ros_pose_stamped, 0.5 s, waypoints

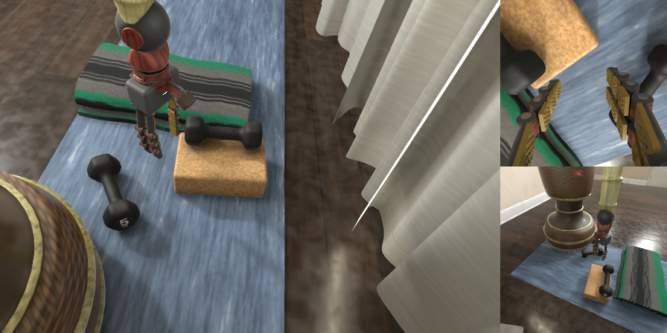R 498 40 168, 7 3 -100, -96 -27 -8, 59. Camera 235 -435 734, 50 40 -77, 74 -67 13
pose: {position: {x: 0.4984, y: 0.0401, z: 0.1684}, orientation: {x: -0.796, y: 0.604, z: -0.018, w: 0.036}}
gripper: {position: 0.0590}

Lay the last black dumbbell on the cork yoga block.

pose: {position: {x: 0.3663, y: 0.0695, z: 0.1285}, orientation: {x: -0.628, y: 0.777, z: -0.030, w: 0.028}}
